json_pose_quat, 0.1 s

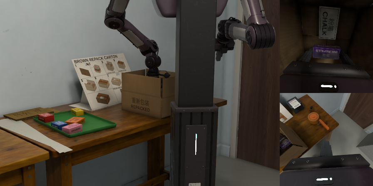R 396 -234 284, 62 -1 -79, 6 -100 6, 0. L 446 95 55, -1 0 -100, -69 72 1, 86. Base. Camera -1512 312 520, 97 -7 -21, -8 -100 0
{"right": {"position": [0.396, -0.234, 0.284], "rotation": [0.018, 0.944, 0.038, 0.327], "gripper": 0.000}, "left": {"position": [0.446, 0.095, 0.055], "rotation": [0.004, 0.372, -0.928, -0.001], "gripper": 0.086}, "base": [0.000, 0.000, 0.000]}

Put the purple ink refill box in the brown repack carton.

{"right": {"position": [0.397, -0.234, 0.283]}, "left": {"position": [0.446, 0.094, 0.030], "rotation": [0.002, 0.372, -0.928, 0.000], "gripper": 0.076}}
